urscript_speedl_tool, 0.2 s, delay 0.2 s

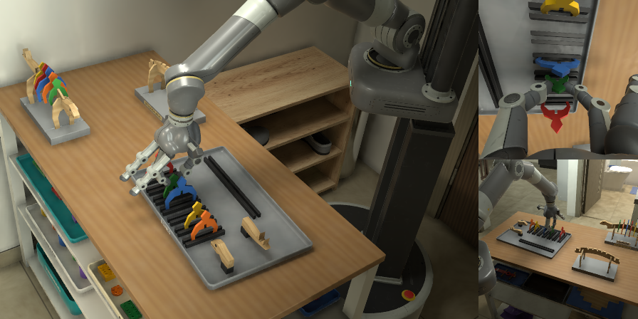R -74 1051 1243, -6 100 -4, -85 -7 -52, 18, tips 0 -22 176, 30 125 157, 0 20 178, -30 125 157. Camera 1127, 6 62 78, 100 -9 0

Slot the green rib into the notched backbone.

speedl(in_tool([0.004, 0.000, -0.032, 0.00, 0.00, 0.00]), a=5)
rq_move(255)
set_thumb([0.000, 0.007, -0.002])
set_index([0.000, -0.026, 0.018])
set_middle([0.000, -0.005, -0.001])
set_ring([0.000, -0.026, 0.019])
